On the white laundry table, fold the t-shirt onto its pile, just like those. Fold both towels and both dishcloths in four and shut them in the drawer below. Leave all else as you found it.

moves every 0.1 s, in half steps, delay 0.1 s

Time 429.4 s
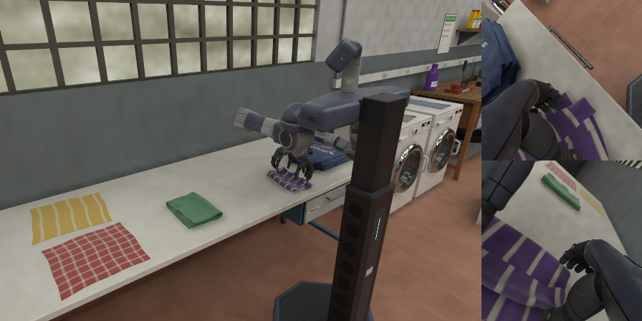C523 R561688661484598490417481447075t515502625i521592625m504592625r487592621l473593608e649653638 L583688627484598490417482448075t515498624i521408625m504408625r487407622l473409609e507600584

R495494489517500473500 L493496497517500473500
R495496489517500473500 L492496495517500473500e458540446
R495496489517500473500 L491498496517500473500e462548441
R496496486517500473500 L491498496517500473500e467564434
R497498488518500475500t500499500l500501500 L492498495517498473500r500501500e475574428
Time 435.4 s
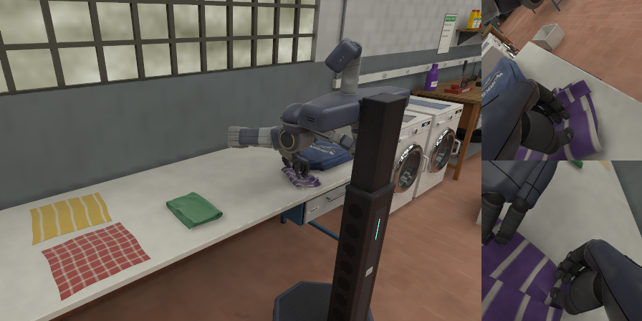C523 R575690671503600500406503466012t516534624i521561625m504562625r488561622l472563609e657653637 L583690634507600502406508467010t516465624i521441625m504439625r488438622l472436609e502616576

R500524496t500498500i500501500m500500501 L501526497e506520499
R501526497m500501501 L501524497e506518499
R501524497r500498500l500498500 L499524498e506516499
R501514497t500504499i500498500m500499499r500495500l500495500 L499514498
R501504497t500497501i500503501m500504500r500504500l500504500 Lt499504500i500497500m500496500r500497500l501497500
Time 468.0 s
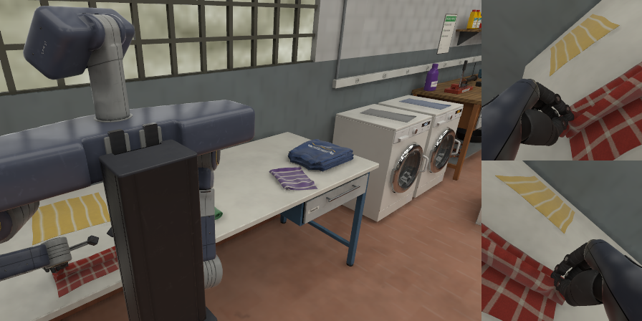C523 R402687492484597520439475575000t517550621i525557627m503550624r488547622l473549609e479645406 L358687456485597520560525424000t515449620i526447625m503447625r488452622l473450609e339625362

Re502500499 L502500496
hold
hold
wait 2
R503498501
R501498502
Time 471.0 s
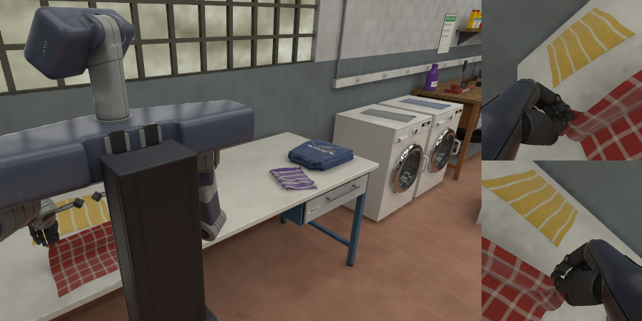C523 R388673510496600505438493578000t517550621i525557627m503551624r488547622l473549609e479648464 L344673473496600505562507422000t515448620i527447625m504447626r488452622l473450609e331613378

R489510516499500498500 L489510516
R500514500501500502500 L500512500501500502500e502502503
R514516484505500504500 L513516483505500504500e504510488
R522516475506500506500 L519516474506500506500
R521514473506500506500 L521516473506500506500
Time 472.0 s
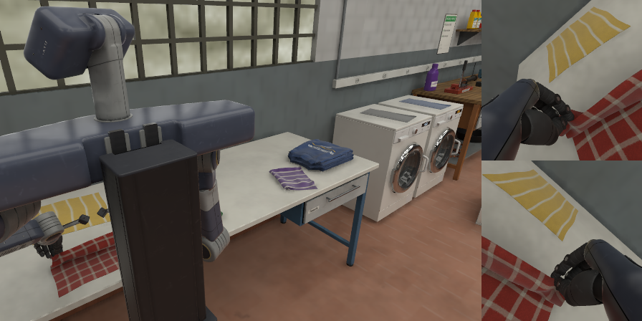C523 R392682505491599512438485577000t517550621i525557627m503551624r488547622l473549609e482652445 L348682468491599512562515423000t515448620i526447625m504446626r488453622l473450609e335620372

R516518483505500504500 L516516483
R515516482 L513518483502500503500e507508489
R514516484504500502500e487494436 L513518483504500502500e507508489
R514518484504500502500 L513518483504500502500
R514516484504500502500 L514516484504500502500
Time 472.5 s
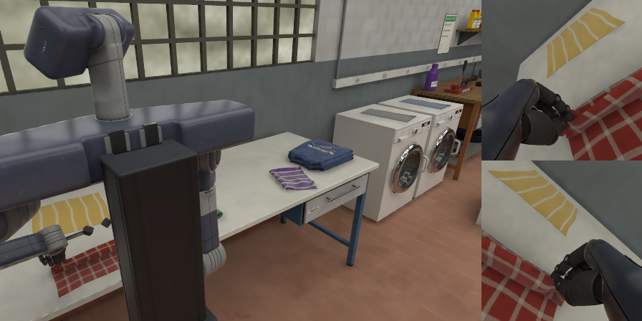C523 R396687501488598515439481577000t517550621i525557627m503551624r488547622l473549609e480651427 L352687464488598515561519423000t515448620i526447625m504446626r488453622l473450609e338624368

R510508489 L510508489
R504502495501500502500m501492496 Lt503488493i496510495
L503500501
hold
Li497511495r500496500l500497500
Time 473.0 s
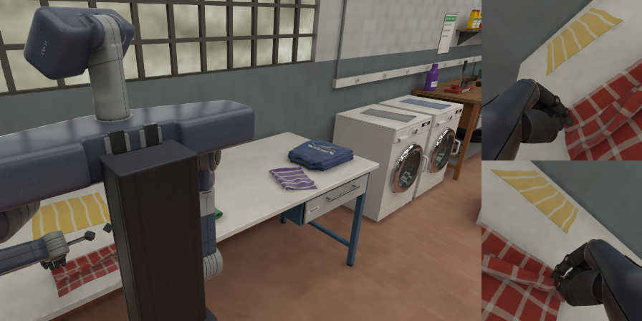C523 R397689499487598516439479576000t517550621i525557627m503550624r488547622l473549609e478650419 L353689462487598516561521424000t515441617i523453623m504451623r488453622l473450609e339626366

R506502494 Lt503493495i497508496m501504498
R512506488502500503500 L502498499497500499500t502505502i499502499m501500500r500495500l499495500
R514508484505500504500 L502498499496500498500t503519507i501492502m501494501r500493500l500495500
R516508483 L502498499496500498500t501521509i501491502m500494502r500495500l500495500
R512504488t502518490i495481492m502494497r499502500l499501500 L500498500496500498500t500523508i501489502m499492502r500495500l500495500
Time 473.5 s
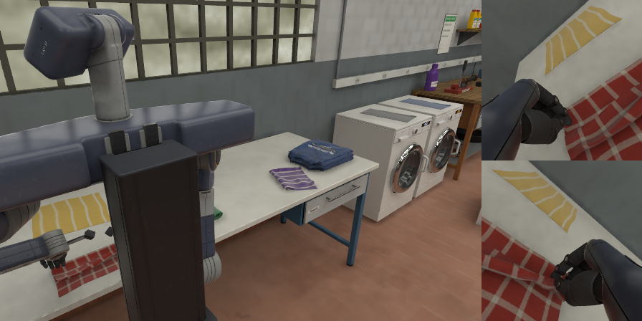C523 R399690497485597518439477576000t517550621i525557627m503550624r488547622l473549609e477648413 L353689462489598515561518423000t514442616i521452623m504450623r488445622l473444609e339625367

Rt500505498i496488496m501499499r499505500l499504500 L498498504496500498500t499522508i502491503m499494503r500499500l500497500
R502500499499500498500t499488503i498500499m501508501r500511500l499510500 L498498504496500498500t499525507i503489504m499492503r500498500l500497500
R502498499496500498500t499488504i498498499m501504501r500507500l500506500 L498498504496500498500t499524507i503491504m500494503r500499500l500499500
R502496499496500498500t499480503i498505498m501511500r501507499l500509500 L498496504496500498500t498525507i503489504m500491503r500498500l500498500
R502498499496500498500t499490502i499501499m500503500r500502500l501503500 L498496504498500497500t498522507i502490504m500494502r500499500l500499500
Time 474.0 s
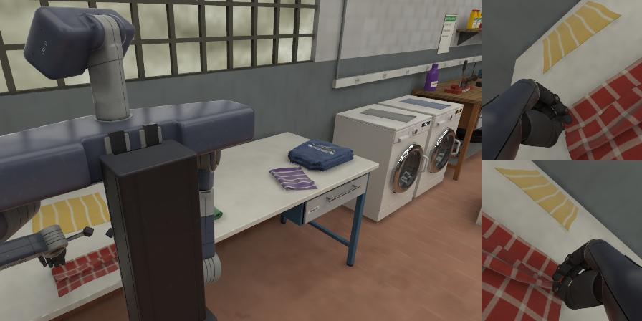C523 R400691496487598517439478576001t515540624i521557626m504556625r487556622l472557609e477647411 L352689463491599511562514423000t514445616i523450623m503447625r488442622l473440609e338624368

R503498501t500491500i500507499m500508500r500509500l501508500 L498498504498500497500t498519505i502491502m499494501r500498500l500498500
R503498501496500498500t500499500i500502500m500501500r500504500l500503500 L496498505496500498500t500506501i500498500m500498500
Rt500495499i500507500m500507500r500508500l500508500 L496498505496500498500i499498500m501498500r500498500l500498500
R500498500498500497500t500499500i500502500m500501500r500502500l500502500 L499498505496500498500t501501501i499499500m501499500
R494494506496500498500t500498500i500502500m500502500r500503500l500503500 L497498507496500498500i498500500
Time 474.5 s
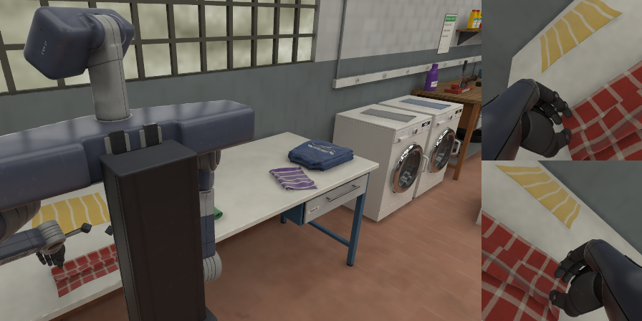C523 R400690496489598514439482577021t515529624i521565625m504565625r488565621l472567609e478648414 L351689464494600508562510422014t512468623i525439627m503440626r488439622l473437609e337623370

R490494515492500495500t500501500i500499500m500499500r500499500l500499500 L494498506496500498500t501500500i498500499m500500499
R486494520491500494500 L495498508496500498500t501500500
R487496522491500494500t500502500m500499500l500498500 L495498508495500496500i499500499
R489496521491500494500t500503500r500498500l500498500 L495498508495500496500t501500501i499500500
R488496519491500494500t500500501r500499500l500499500e526498623 L495498508496500498500t501499501e492488514
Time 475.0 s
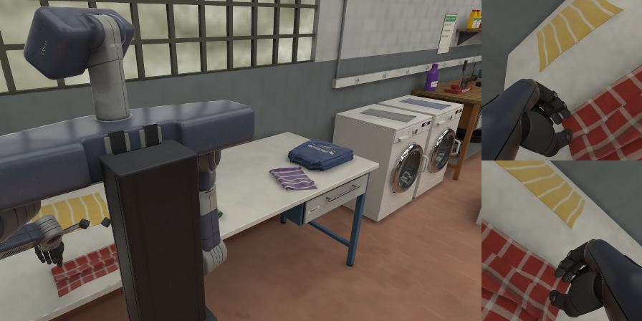C523 R396689500494600507438491578019t515530624i521564625m504564625r488564621l472566609e480652431 L349689466497600503562504422014t514468623i522439626m504440625r488439622l472437609e335621373

R488496519490500492500t500502500r500497500l500498500 L495498508496500498500t501499501e492488514
R492496521490500492500t501511497i500494499m500497499l500498500 L492498507495500496500e494490513
R489494513t500502499i500497500m500497500 L496498505e496494509
R495496503497500499500t500506498m500499499 Le499498503
Rt499495502i500502501m500500501
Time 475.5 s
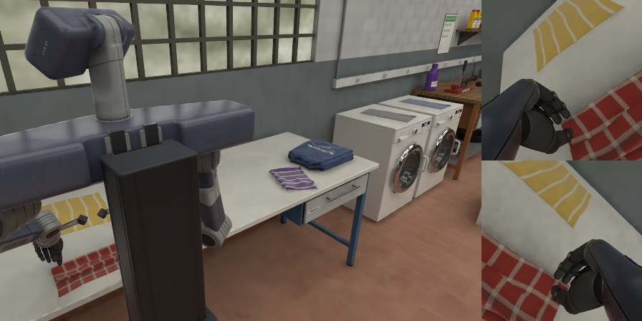C523 R393689505500600500438500578010t515536623i521561625m504562625r488561621l472563609e484650457 L348689468500600500562500422013t515467625i522439626m504439625r488439622l472437609e334619376

Rt500501500i500499500m500500501
Rt501507498i500495499m500497500
R503498501t500498500i500499500m500499500 L502500499
R503502501 L502504499
R500510500 L503512501
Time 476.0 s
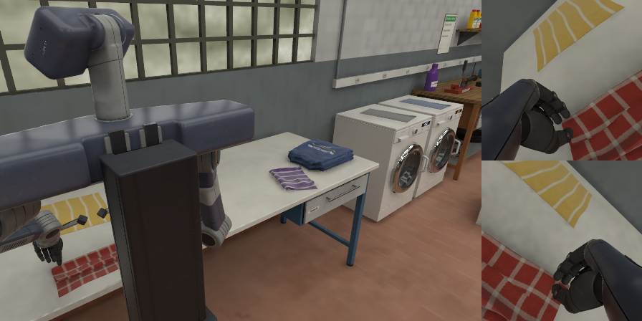C523 R393689505500600500438500578008t515537623i521559625m504560625r488561621l472563609e483649458 L348689468500600500562500422013t515467625i522439626m504439625r488439622l472437609e334619376

R499518498 L503518501499500498500
R501522497499500498500 L504522502
R501524497 L504522502
R499522498 L505520501
R499520498498500501500 L504522502499500498500e503504512
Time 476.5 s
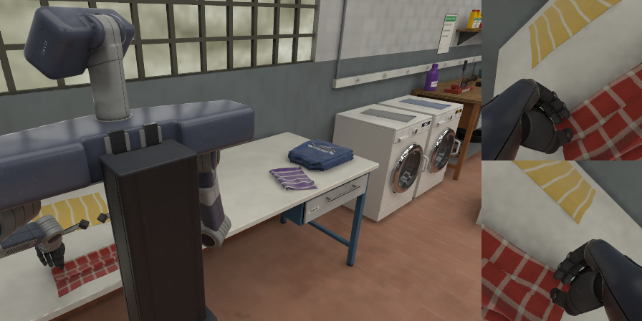C523 R393694505501600499438501578013t515533624i521560625m504561625r488561621l472563609e483649457 L348694469501600499562499422013t515467625i522439626m504439625r488439622l472437609e336621377

R500520500 L504522502
R500518500499500498500 L503518501
R502510499 L504510500498500501500
R503504498t500497500i500504500m500504500r500503500l500503500 Lt500503500i499496500m500496501r500497500l500497500
R504504495i500505500 L504506495t501504500m500495501
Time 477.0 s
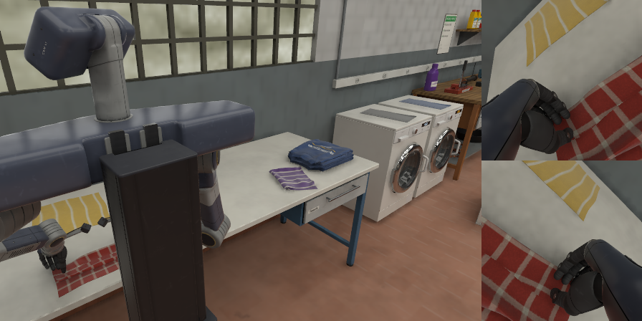C523 R393698505501600498438502578013t515533624i521560625m504561625r488561621l472563609e483649458 L349698470501600498562498422013t515467625i521439626m504440625r488439622l472437609e337622379

R505502492t500494500i500508500m500508500r500506500l500506500 L505504492t501506500i499494500m501493501r500495500l500495500
R506502491t500494501i500508501m500508501 L506504491t501508500i500492500m501491501r500496500l500496500
R508502493t500493501i500510501m500510501r500506500l500506500 L506504491t500508499i500492499m501491500r500496500l500496500
R508502493i501509501m500508501e506500494 L506504491t500508499i500491500m500490500r500495500l500495500
R508504493t500494500i501510500m500509500r500505500l500505500e504500495 L505504492t500508499i500491500m500489500r500494500l500494500
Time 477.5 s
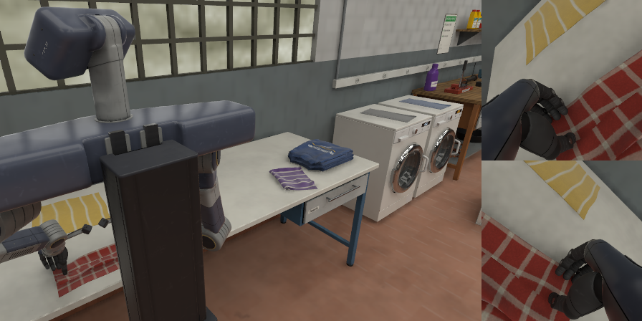C523 R394698503501600498438502578030t515525625i521570625m504571625r488569622l472571609e483650455 L350698468501600498562498422030t515476624i521431624m505431624r488432622l472430609e337623378

R506504494t500495500i500509500m500508500r500504500l500504500e502500492 L505502492t500505501i500491501m500489501r500494500l500495500
R505504492t500494500i500510500m500508500r500505500l500505500e501502490 L505504492t500504501i500489501m500488501r500493500l500493500
R506502494t501494500i500509500m500507500r500505500l500505500e503502489 L505504492i500491500m500491501l500495500
R508502493t501493500i500510500m500508500r500507500l500506500e503502489 L505504492t500504500i501490499m500490500r500494500l500494500
R508502493t500495500l500505500e503502489 L505504492i501493500
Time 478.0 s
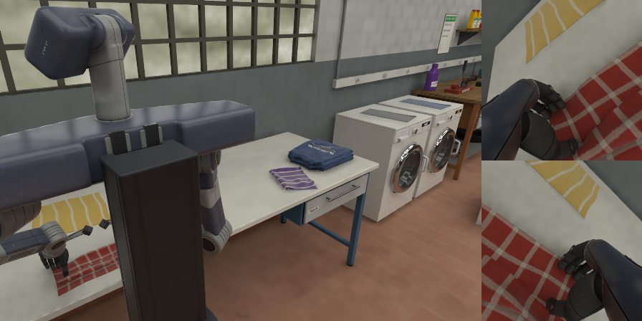C523 R395698502501600499438502578049t515517625i521582625m504581625r487577622l472579609e484651452 L351698466501600499562498422051t515484624i521418625m504418624r488422622l472420610e337623377

R508502493t500494500i500508500m500508501r500506500l501505500e503502489 L505504492t500506500i500492500m500491501r500494500l500495500
R506502494l500504500 L506502491t500506500i500495500m499493501l500496500
R506502494t500494500i500507499m500507500r500506500l501504500 L506502491t500508500i500494500m499492501r500494500l501496500
R506502491 L505504492t500505500i500499500
R506502491t500494500i500503500m500507500r500506500l500505499 L505504492t500506500i500500501m500493501r500494500l500495499
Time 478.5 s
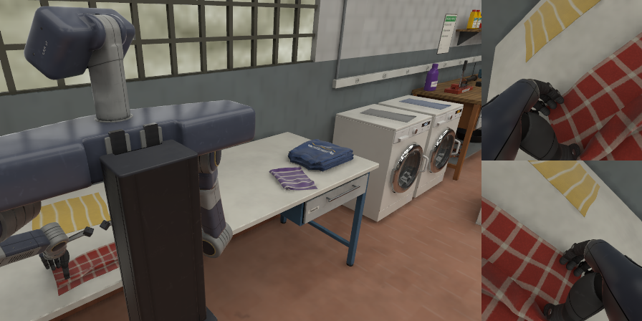C523 R396698500501600499438502578067t515509625i521592625m504590625r487586622l473587609e484651449 L353698465501600499562498422069t515492624i521408625m504409624r488414622l473413610e337624376

R508502493t500495500i500498501l499505499 L505504492i500502501l500495499
R508502493t500493500i500500501m500507501r500506500l499507498 L505504492t500506500i500498501m500492501r500494500l500494498
R506502494 L505504492499500498500t500504500i500498500
R505502492t500494499i500504500m499507500r500506500l500505498 L506504491t500506500i500495500m500492500r500494500l499494498
R506502491t500496500 L505504492m500494500
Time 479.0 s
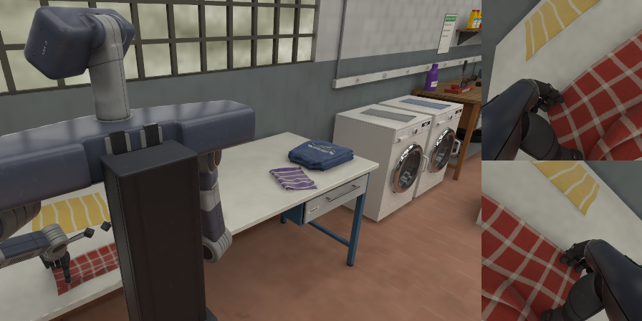C523 R398698499501600499438502578080t515501625i521594625m504598625r487593622l472594607e484652444 L354698463501600499562499422080t515499624i521407626m504402625r488406622l473406607e338624374

R508502493t500494500i500505500m500507500r500506500l500505498 L505504492t500506500i500494500m500493500r500494500l500495498
R508502493t500494500 L506504491t500506500
R508502493t500492499i500505500m500506500r500506500l500504498 L506504491t500510498i500495499m500491500r500494500l500494497
R508502493t500496499i500503500m500505500l500504498 L506504491t500510498
R508502493t500495499i500505499m500506500r500506500l500505497 L506504491t501512496i500495499m500491500r500494500l499495497
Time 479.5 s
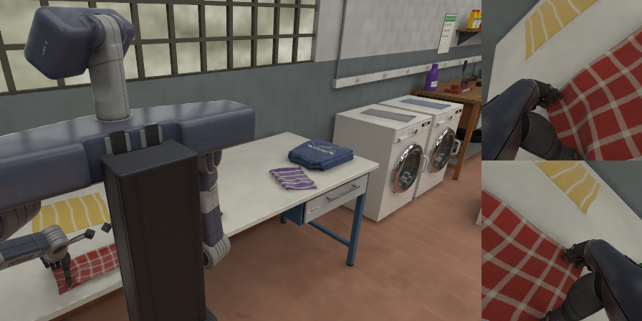C523 R399698497501600499438502578096t515491624i521602625m504606625r487602622l472600605e482652438 L355698462501600499562499422096t515507624i521399625m504394625r488398622l472399604e338625373

R508502493i500504499 L505504492t501509497
R508502493i500503499 L505502492t501503499l500498499
Lt500497501m500501500
R503500498501500502500m501498501 L502500496500500500500m500503500
R504494495503500505500i500501500m501497501 L503496493504500502500t499497501m500505501
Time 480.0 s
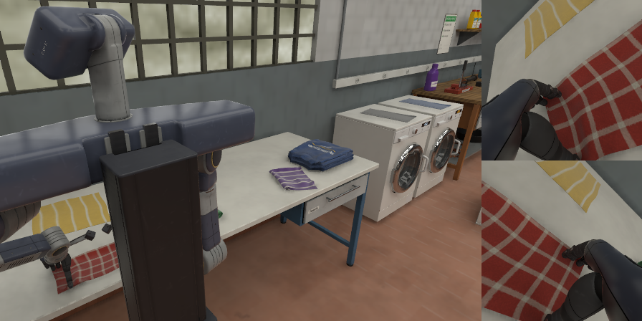C523 R400698496501600499438502578096t515488623i521605624m504612624r487607622l473602604e480652432 L356698461501600499562499422096t516515622i521394624m504386624r487393622l472396602e338625372

R506490491506500506500i500501500m501496501e468488428 L506492491508498505500m500505501e501502490
R508486490509500506500m500496500e470484427 L508488490509500506500m500505501
R511480491509500506500t500503501i500497501m500494500r500496500l499500500 L508480490507500508500t500496501i500503501m500506500r500504500l500502501
R509462492 L508460493m500505500
R507444496503500501500t500506501i500495500m500495500r500496500l499498501 L505442497501500502500t500494501i500504501m500505500r500504500l500503502
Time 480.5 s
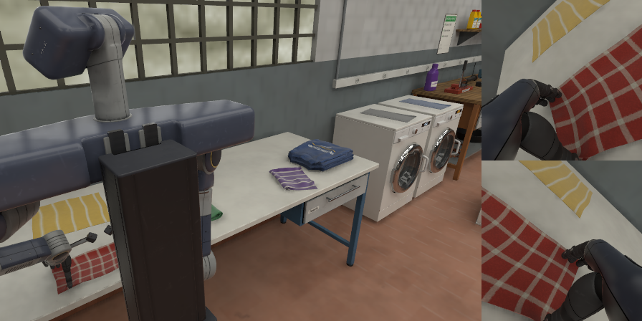C523 R401694494496600505438494578096t515489623i521603625m504605625r487604622l473601604e474649416 L357695459496600505562507422096t515510623i521396625m504395625r488395622l472397603e339625369

R503436498t500504501i500499500m499500500r500496500 L503436498t500496501m500501500r500504500l500503502
R505436497t500511502i500499500m500498500r500496500l500499500 L505436497t500490502i500504501m500502500r500506500l500505502e482478501
R505436497t500505500i500502499m500495500r500496500l500499500 L504436495t500496500i500505500m500505500r500503500l500501501e480476503
R504444495m500495500r500497500 L504444495r500503500l500501501e485480502
R505470497i500504498m500495500l499502499 L503468498i500501499m500501500l500501501
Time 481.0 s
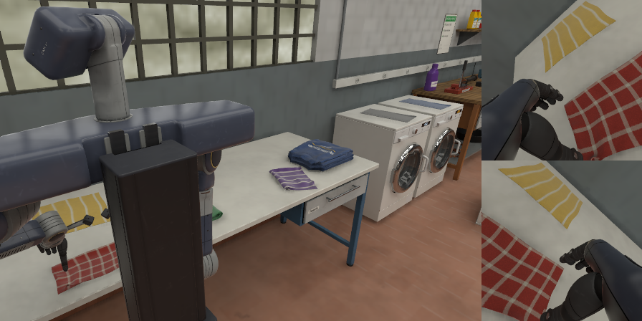C523 R402677493496600506438493578083t515499625i521595627m504599625r487598622l473594607e475650418 L358677458496600506562507422084t515501625i521403626m504401625r488402622l472401605e335620368

R503492498i500504498 Lt500488501i500505501m500504500
Ri500504498r500499500 Lt500501500i500501500m500502500
Ri500504498 L502500499t500503500i500499500
R504498502t500506501i500507498m500499500r500498500l499502499 L502500499500504500500t500505499i500499499m500501500r500502500l500501501
R512492512500496500500t500501500i501504498 L503504501500518500500
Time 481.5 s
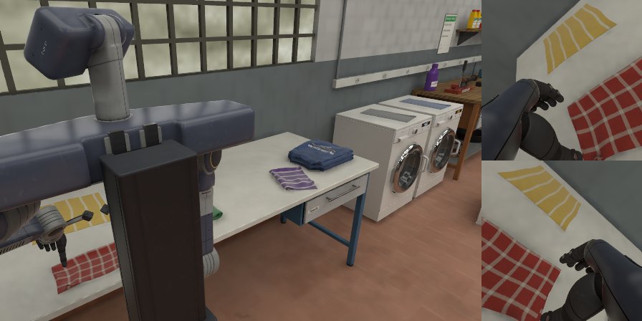C523 R402675493496600505438493578082t515498624i520595627m504596625r487596622l473594608e476650420 L358675458496600505562507422082t515501625i521405626m504404625r488403622l472403606e334619368

R517488520500492500500i501498499 L501506502500530500500r500503500l500502501
R519488524500492500500t500509500i500502499m500497500r500499500 L499508503500532500500t500492501i500503501m500503500
R521488523501492502500t500502500i500505498m500496500r500496500l500501500 L499508503500534500500t500496500i500503500m500504500r500503500
R520488521501492502500t500501500i500500497 L500508504500534500500t500493500i500504500m500502500l500502501
R520488521500494500500t500499500m500497500r500496500l500499500 L499508503498534501500t500502500i500499500m500501500r500500499l500501500e476452507
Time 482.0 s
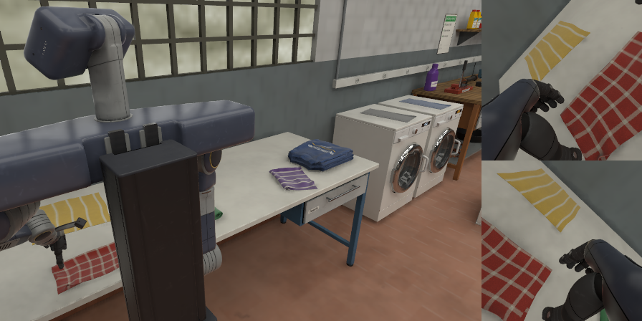C523 R406672499495600506433492573073t515505625i521594628m504592625r487593622l473592608e477651425 L358677459497600506537507408073t515496625i521409626m504408625r488407622l472405607e330612365

R521488523500494500500i500496498 L501508502497534499500t500498500i500501500m500502500r500502500l500503501
R519488524500492500500t500506500i500505500m500497500r500498500 L500508504499534498500t500491500i500505500m500504500r500504500l500503501
R519488524500492500500t500499500i500504500m500499500r500499500l500499501 L500506504500534500500t500498500i500504500
R521488523500492500500t500502500i500497500r500497500l500498501 L501508502500532500500t500496500i500502500r500504500l500501500
R520488521500492500500t500510500i500489500m500497500 L501508502500532500500t500502500r500501500l500499500
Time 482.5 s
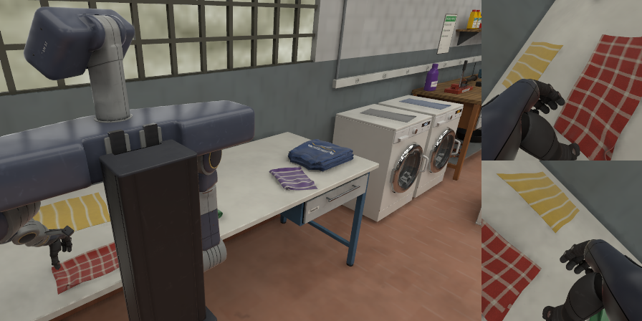C523 R411668505495600505427493568071t515506625i521595626m504589625r488589622l473591608e480652433 L357679460499600505506505400064t515491625i521412626m504412625r488412622l473412610e324599368

R520488521501494502500t500503500i500498500m500496500r500496500l500497500 L501508502500534500500t500497500i500501500m500501500r500503500l500500499
R519488524499494503500t500501500i500497500m500496500 L500508504500534500500t500501500i500500499r500501500l499498499
R519488524498492501500t500499500i500497500m500496500r500497500l500497500 L500506504498534501500t500498500i500504500m500505500r500504500l499501499
R521488523500492500500i500497500 L500506504497534499500t500497500i500502500m500501500l499500499
R520488521500494500500t500502500i500497500m500497500r500497500l500497500 L500506504499532498500t500501500m500501500r500501500l499499499
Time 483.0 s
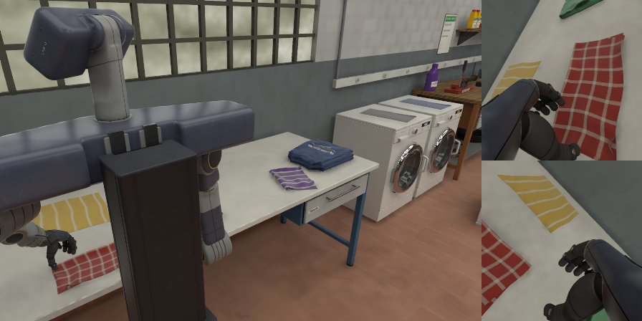C523 R416665512494600505423492563060t515510625i521586626m504584625r488585622l473586609e484652441 L357682461500600504473504404061t515490625i521415625m504415625r488415622l473417611e322581382

R519488519500494500500i500497500e521494531 L500506504500528500500t500498500i500502500m500501500r500502500l499499498
R516488518501494502500t500503500m500497500r500497500l500497500e520492530 L501504502500526500500t501487499i500508500m500505500r500503500l499500498e515482540
R516490518501494502500i500496500 L501506502500530500500t500497500i500505500l500497498e507498519
R516488518500492500500i500499500m500499500r500497500l500497500 L500510500498532501500t500498500m500502500r500504500l500501499e506508517
R518488522500492500500t501512498i500494499m500496499 L498510501498534501500i500501500m500504500l500502500e507508519
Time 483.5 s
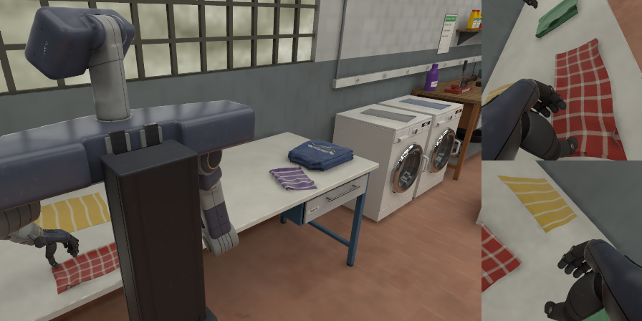C523 R420662517493600505419492558052t515513625i521581626m504580625r488581622l473582609e489651449 L357684462501600504447504416048t515483625i521421625m504419625r488419622l473416609e326571397

R521488523500492500500t500504500m500496500r500497500l500497500 L499508503498534501500i500502500m500502500l500502500e508508521
R521488523500492500500t500506500 L501508502500534500500t500499500i500501500m499500500r500502500l500503500e509510523
R518486522501494502500t499497500i500499500r500498500 L501508502499532498500t500492499i500504500m500501500e510514524
R513490513501496502500 L501516502499522498500t500499500i500501500m500501500e505524511
Rt500497500 L500526500500510500500i500501500m500503500e501536502
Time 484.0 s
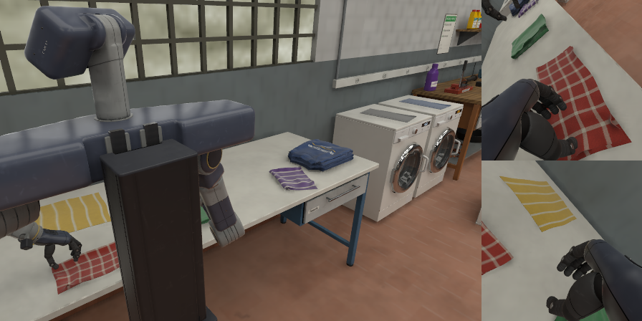C523 R425659524492600504415491552042t515519624i521576625m504576625r488577622l473579609e493648457 L357687463502600502423503436043t515480624i521424625m504421625r488423622l473421609e328574403

L499534498e497546490
L501534497e497544488
L502522499e499530491
R502500499 L502508499
hold
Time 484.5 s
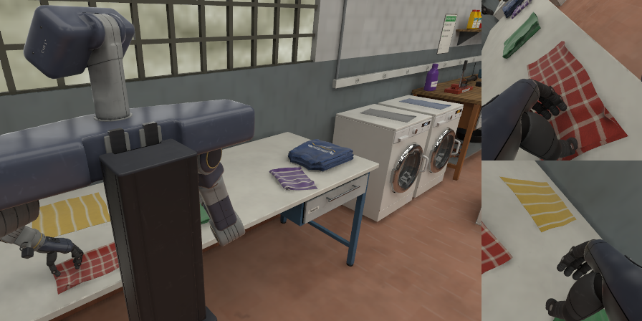C523 R425659524492600504415491552044t515517624i521576625m504576625r488577622l473579609e494647457 L357695463502600502422503438044t515482625i521424625m504423625r488423622l473421609e328584401

hold
hold
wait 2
R500500496
hold
hold
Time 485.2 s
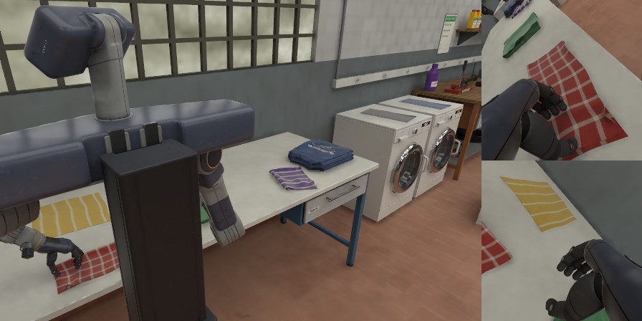C523 R425659524492600504415491552044t515517624i521576625m504576625r488577622l473579609e494648457 L357695463502600502422503438044t515482625i521424625m504423625r488423622l473421609e328584401

L502506499
L502510499
L502512499e501520497
L502512499e499522491
L501512497e500520493
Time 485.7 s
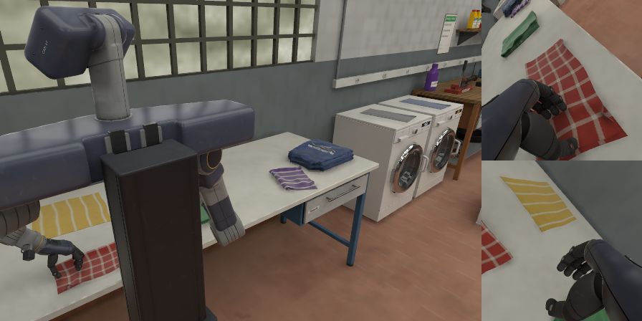C523 R425659524492600504415491552044t515517624i521576625m504576625r488577622l473579609e494648457 L357697463502600502422503438044t515482625i521424625m504423625r488423622l473421609e328587401

L499510498e501516495
Le501512497
Lr500503500l500503500
L502506499t500494499i500503499m500502499r500506500l500506500
L503506501t501488498i500507499m500503499e502512499
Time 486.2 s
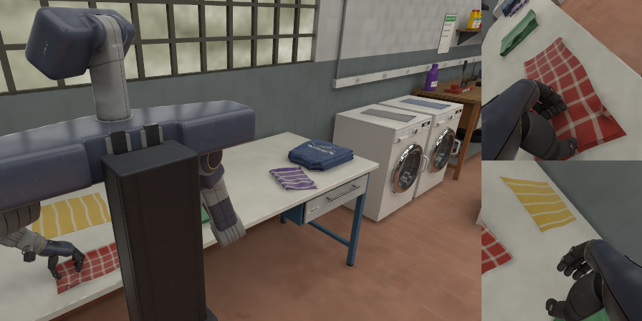C523 R425659524492600504415491552044t515517624i521576625m504576625r488577622l473579609e494648457 L357698463502600502422502438044t515482624i521424625m504423625r488424622l473423609e328589400

L505506501t501478495i500511498m500506499e500516493
Lt503471491i500515497m500509498r500502500l500502500e500518493
L506502499t502476492i499513497m500509498r500504500l500503500
L505500501t501488496i499509498m500507499r500506500l500505500e500510493
L505500501t500500502i500504500r500507500l500507500e501512497
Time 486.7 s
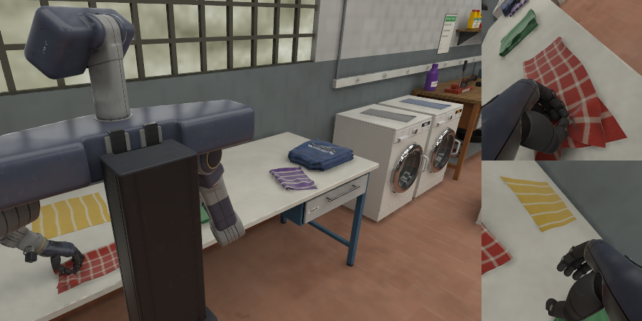C523 R425659524492600504415491552044t515517624i521576625m504576625r488577622l473579609e494648457 L358699464502600502422503438000t517451616i520440622m504434623r488431622l473429609e328591399

L504500500t499505504i500502501m500502501r500506500l500506500e501508497
L505498501t499507504i500500501r500505500l500505500e501506497
L505500501t499506503m500501501r500504500l500504500
Lt499506502i500499501m500501501r500503500l500504500
L503500501t500504502
